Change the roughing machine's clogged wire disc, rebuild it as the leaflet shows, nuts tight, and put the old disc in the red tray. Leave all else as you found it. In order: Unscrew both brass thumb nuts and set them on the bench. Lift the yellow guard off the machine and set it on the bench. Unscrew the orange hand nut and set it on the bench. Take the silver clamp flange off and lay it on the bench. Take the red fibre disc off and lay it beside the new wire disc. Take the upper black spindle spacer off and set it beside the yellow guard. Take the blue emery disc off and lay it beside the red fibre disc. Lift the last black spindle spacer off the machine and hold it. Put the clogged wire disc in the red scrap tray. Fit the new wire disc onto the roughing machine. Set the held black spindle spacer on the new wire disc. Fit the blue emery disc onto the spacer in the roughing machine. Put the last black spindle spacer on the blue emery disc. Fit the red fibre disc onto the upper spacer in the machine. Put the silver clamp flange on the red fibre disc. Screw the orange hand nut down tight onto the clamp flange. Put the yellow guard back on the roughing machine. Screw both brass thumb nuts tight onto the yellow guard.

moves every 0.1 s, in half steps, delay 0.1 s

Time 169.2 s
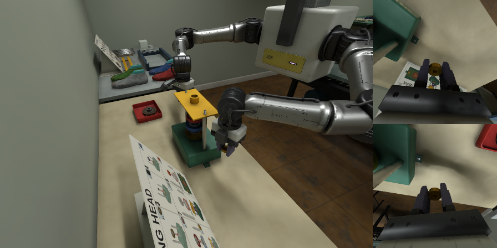C537 R493605442500600500425500567026e496553523 L529605357500600500577500437026e608562336

R499382464500472500500 L474384527500468500500e465440511
R502388454500472500500 L464394539500468500500
R508408437500472500500e505448435 L453412558500468500500
R515432422500474500500 L444432573500470500500
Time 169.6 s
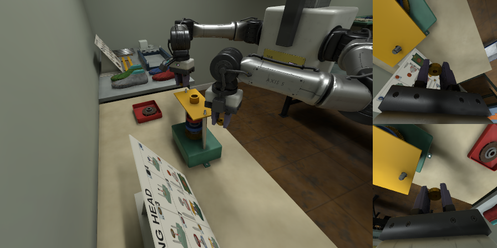C537 R494581431500600500413500549026e496541513 L522582366500600500591500457026e598551341

R517466426502480501500 L449462568500476500500
R517492442500486500500 L462486552500482500500
R513504468 L481498528500490500500
R505504489 L494500510
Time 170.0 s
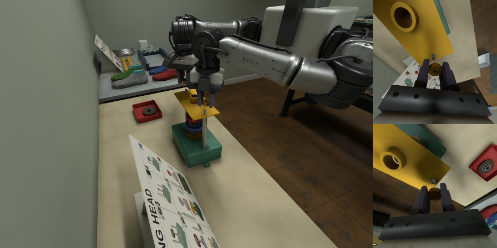C537 R497577419500600500408500539026e497538501 L513577377500600500595500470026e589548348

hold
R500500500500498500500
hold
hold
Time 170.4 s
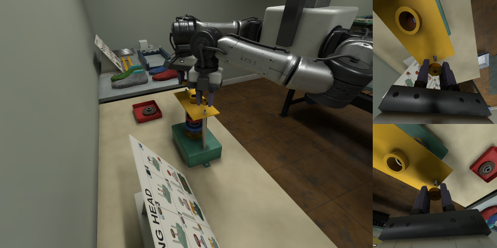C537 R497577419500600500408500538026e498539500 L513577377500600500596500471026e588548349

R498512499 L500512500
R497524498 L500526500
R498530499 L501532498
R500528500 L501528498
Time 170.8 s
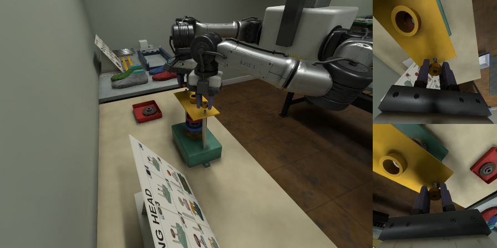C537 R497581419500600500408500538026e497541500 L513581377500600500596500471026e588550349

R500526500 L500526500
R500524500499508502500 L499524502500508500500
R498522499499548502500e499504502 L500514500500546500500e501500498
R498506499500590500500e500494500 L500506500500588500500e501494498
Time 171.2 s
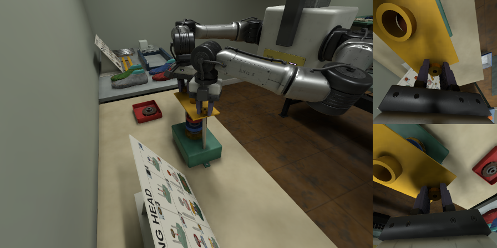C537 R497586419500600500414500551026e497543501 L513585377500600500590500457026e589552348

R498504499500610500500 L499506502500608500500
R498504499500612500500 L499506502500612500500
R498504499500612500500e500500500 L499504502500614500500
R498502499499614502500 L499504502500614500500
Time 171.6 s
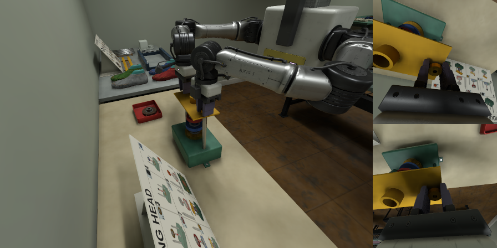C537 R497586419500600500479500598025e497542501 L513585377500600500530500405026e589551348

R498502499499614502500e500496500 L500504500500614500500
R498502499500614500500 L500504500500612500500
R498502499500614500500e500492500 L500504500500612500500e499494497
R498502499500614500500 L499504502500614500500
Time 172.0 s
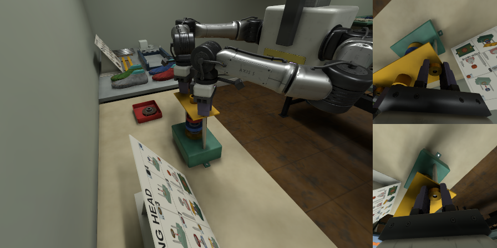C537 R497586419500600500560500580025e497541501 L513585377500600500449500414026e589551348

R498502499500612500500 L500504500500614500500
R498502499500614500500e501492498 L500504500500614500500
R499502497500614500500 L500504500500612500500
R499502497500614500500 L500504500500612500500e497494501
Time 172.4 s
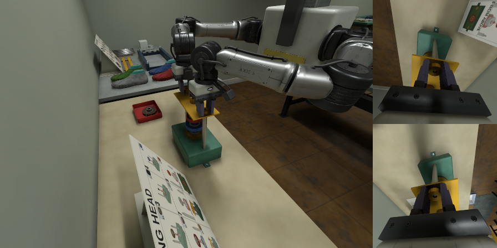C537 R497586419500600500600500509025e497540501 L513586377500600500402500481026e589550348

R499502497500614500500 L500504500500614500500
R499502497500614500500 L500502500500614500500
R499500497500614500500e501492498 L500502500500614500500
R499500497500614500500 L500502500500614500500
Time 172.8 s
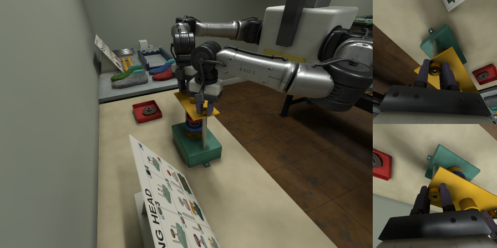C537 R497586419500600500573500432025e497539501 L513586377500600500421500561026e589550348

R499500497500612500500 L500502500500612500500e504494498
R499500497500612500500 L500502500500612500500
R499500497500614500500e502486497 L500502500500612500500
R499500497500606500500 L500502500500604500500
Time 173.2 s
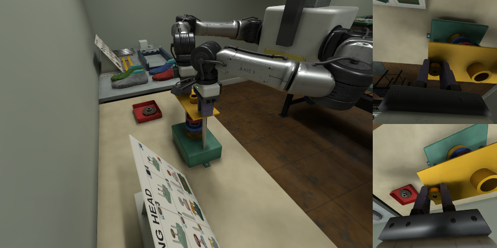C537 R497586419500600500498500400025e498537501 L513586377500600500493500600026e589549348

R499500497500568500500 L500502500500566500500
hold
hold
hold
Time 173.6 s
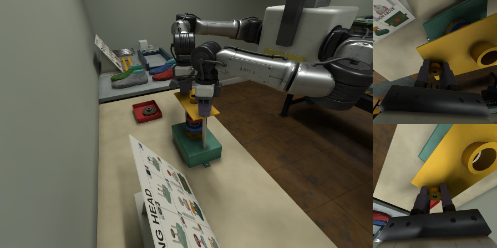C537 R497586419500600500469500405025e498537501 L513586377500600500522500598026e589549348

R499500497500502500511 L500502500500500500510
hold
hold
hold
hold
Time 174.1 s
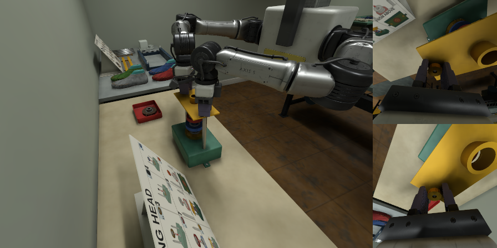C537 R497586419500600500468500405036e498537500 L513586377500600500522500597036e589549348

hold
R499500502500472500500 L499500502500472500500
R500500500500426500500 L499500502500426500500
R500500500500394500500 L500500500500392500500e501496498
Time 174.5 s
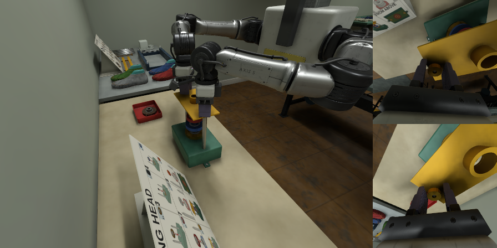C537 R497586419500600500493500400036e498538500 L513586377500600500497500600036e589550348

R500500500500382500500e500502500 L500500500500382500500
R500500500500380500500 L501498498500380500500
R500500500500380500500 L500500500500380500500
R500502500500382500500e499506502 L500500500500382500500
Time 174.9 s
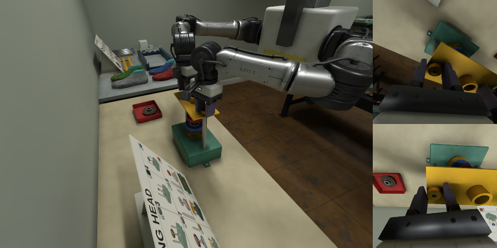C537 R497586419500600500574500432036e498539500 L513586377500600500420500560036e589549348

R499500502500382500500 L500500500500382500500
R499500502500380500500 L500500500500380500500
R500502500500380500500e500506500 L500502500500380500500e502502501
R500500500500382500500 L500500500500382500500
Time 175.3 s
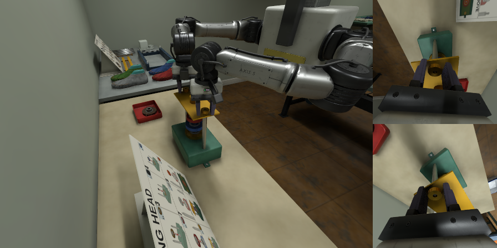C537 R497586419500600500600500504036e497540501 L513586377500600500401500486036e589550348

R500500500500382500500 L500500500500382500500
R500500500500382500500e500504500 L500500500500382500500e499500502
R500500500500380500500 L500500500500382500500
R500498500500380500500 L500498500500380500500
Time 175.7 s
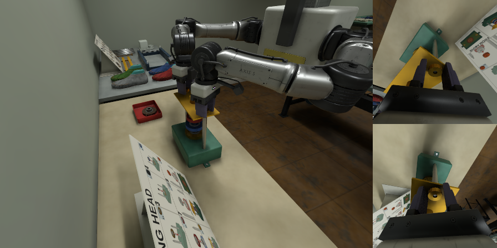C537 R497586419500600500550500586036e497542501 L513586377500600500458500409036e589551348

R500500500500382500500e500502500 L500500500501380498500
R500500500500408500464 L500500500500408500464
R500500500500454500500 L500502500500456500500
hold
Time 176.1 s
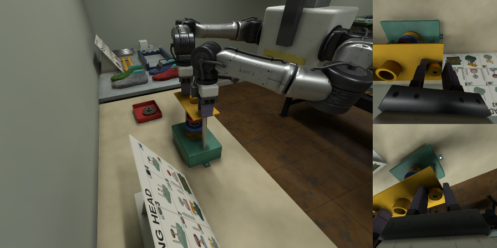C537 R497586419500600500489500599036e497542501 L513586377500600500520500402036e589552348

hold
L500500500500500500500
hold
hold
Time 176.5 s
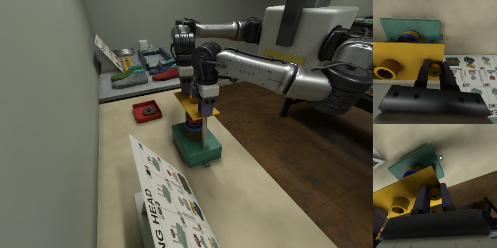C537 R497586419500600500488500599026e497542501 L513586377500600500522500402026e589552348

hold
R500500500500526500500 L500500500500526500500
R500500500500574500500 L500500500500574500500e504492498
R501500498500608500500 L500500500500608500500
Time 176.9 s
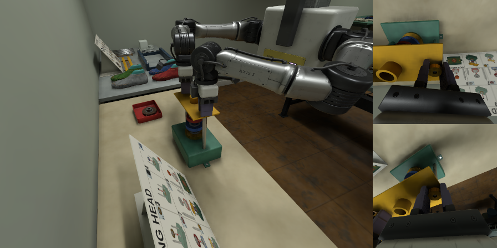C537 R497586419500600500503500600025e497542501 L513586377500600500506500400026e589552348

R501502498500618500500e501492503 L500500500500618500500
R501502498500620500500 L499500502500618500500
R500502500500620500500 L499500502500618500500
R501502498499618502500e500494500 L499500502500620500500e499492497
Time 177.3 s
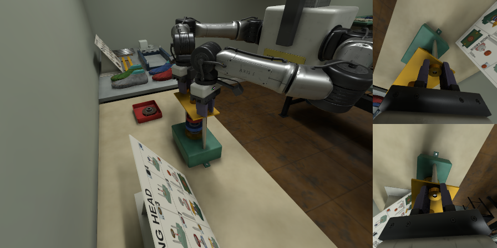C537 R497586419500600500579500561025e497541501 L513586377500600500428500431026e589551348

R501502498500618500500 L499500502500620500500
R499502497500620500500 L499500502500620500500
R499502497500620500500e501492498 L501500503500620500500
R498502499500618500500 L501500503500618500500
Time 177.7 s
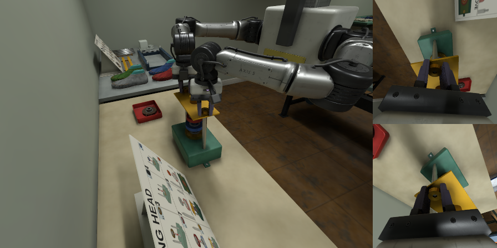C537 R497586419500600500594500465025e497539501 L513586377500600500403500525026e589550348

R500502500500618500500 L501500503500618500500
R498502499500620500500e501492498 L501500503500620500500e500494500
R498502499500620500500 L502500501500620500500
R498502499500620500500 L502500501500620500500
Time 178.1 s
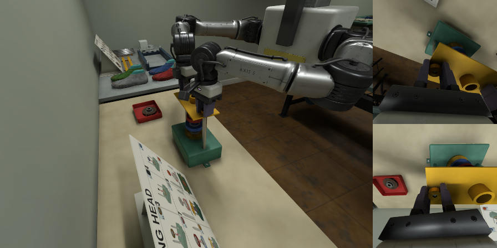C537 R497586419500600500532500405025e498538501 L513586377500600500458500591026e589549348

R498502499502620501500 L502500501500620500500
R498502499502592501511e502490501 L502500501500592500510e499494497
R498500499500544500500 L502500501500544500500
hold
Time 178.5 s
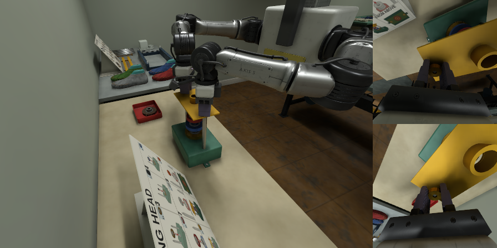C537 R497586419500600500470500405025e498537501 L513586377500600500520500598026e589549348

hold
hold
hold
L500500500500500500500
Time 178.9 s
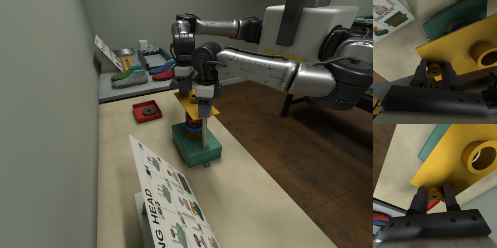C537 R497586419500600500469500405036e498537501 L513586377500600500522500598036e589549348

R500500500
hold
hold
R500500500500452500500 L500500500500450500500
R500500500500402500500 L498500499500400500500
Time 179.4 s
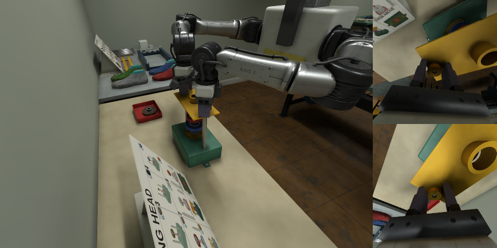C537 R497586419500600500473500404036e498537501 L513586377500600500517500598036e589549348

R500502500500382500500e499506497 L500500500500382500500
R500502500500380500500 L500500500500382500500
R500498500500380500500 L500500500500382500500e500500500
R500500500500382500500 L500500500500382500500
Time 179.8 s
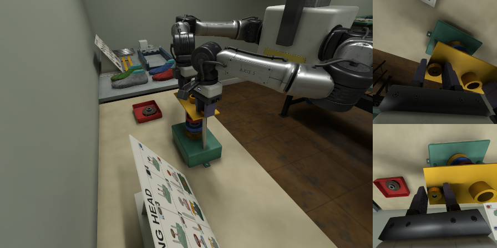C537 R497586419500600500566500425036e497539501 L513586377500600500427500569036e589550348

R500500500500382500500e500502500 L500500500500380500500
R500500500500382500500 L500500500500380500500e500498500
R500500500500382500500 L500500500500382500500
R500500500500380500500 L500498500500382500500
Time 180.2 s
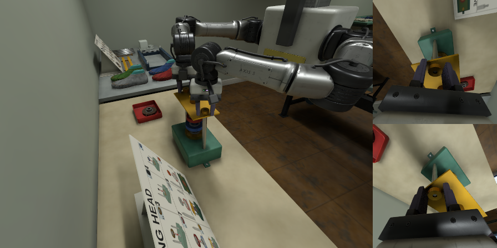C537 R497586419500600500600500492036e497539501 L513586377500600500400500497036e589550348

R500500500500380500500 L500500500500382500500
R500500500500382500500e500502500 L500500500500380500500e500500500
R500500500500382500500 L500500500500380500500
R500500500500380500500 L500500500500382500500
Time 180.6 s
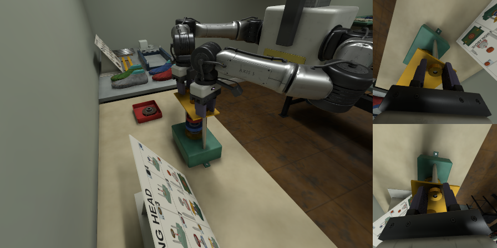C537 R497586419500600500560500580036e497541501 L513586377500600500449500414036e589551348

R500500500500380500500e500502500 L500500500502382501500e500502500
R500500500500390500464 L500500500500388500464
R500500500500432500500 L500500500500430500500
R500502500500474500500 L500500500500476500500
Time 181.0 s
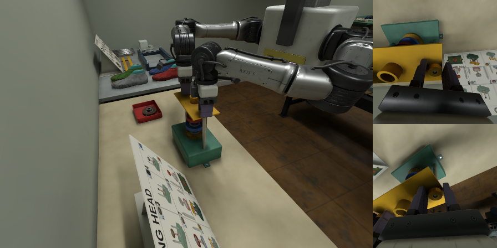C537 R497586419500600500490500600036e497542500 L513586377500600500520500402033e589551348

hold
L500500500500500500500
hold
hold
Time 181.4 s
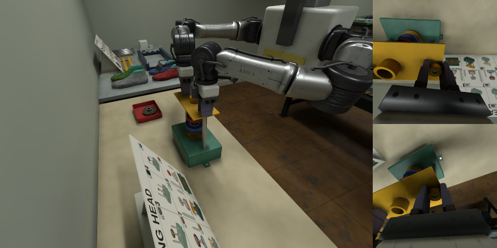C537 R497586419500600500488500599026e497542501 L513586377500600500522500402025e589551348

hold
R501500498500510500500 L500500500500508500500
R501500498500550500500 L500500500500550500500
R501500498500594500500e501490498 L500500500500594500500
R501500498500616500500 L500500500500616500500
